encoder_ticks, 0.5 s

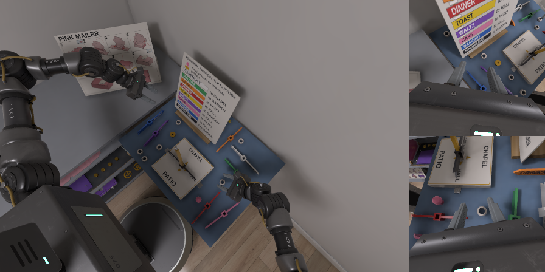R joints 81 34 -102 90 -42 26 -134, 514 -94 65, -18 68 -71, 97 26 1, 47. L joints 112 72 -122 105 -39 15 -102, 542 402 178, 42 -49 -76, -76 -65 0, 50. Torso joints 678. Base. Camera 339 -132 961, 28 26 -92, 72 -70 2
2975,2430,882,3066,1575,2349,525,47,3326,2872,657,3240,1604,2217,884,50,678,0,0,2048

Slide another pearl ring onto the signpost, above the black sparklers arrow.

2974,2426,881,3058,1574,2355,523,47,3323,2867,657,3234,1606,2220,884,50,678,2,0,2048
